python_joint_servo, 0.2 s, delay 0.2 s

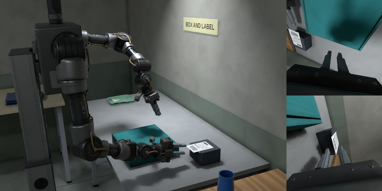R joints -2 10 -27 78 24 3 -75, 556 -221 84, 98 2 -18, 18 0 98, 30. L joints 82 16 -117 95 -42 -24 -14, 545 63 175, 31 -24 -92, -2 96 -26, 20. Torso joints 933. Base. Camera -38 -1381 781, 31 90 -30, 94 -34 -4
right.servo_j([-0.038, 0.173, -0.476, 1.360, 0.426, 0.056, -1.307])
right.gripper.move(0.030)
left.servo_j([1.434, 0.283, -2.043, 1.662, -0.736, -0.418, -0.245])
left.gripper.move(0.020)
torso.move(0.933)
base.move(0.000, 0.000, 0.000)

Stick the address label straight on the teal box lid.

right.servo_j([-0.012, 0.160, -0.471, 1.315, 0.427, 0.077, -1.300])
left.servo_j([1.434, 0.283, -2.043, 1.661, -0.736, -0.417, -0.246])
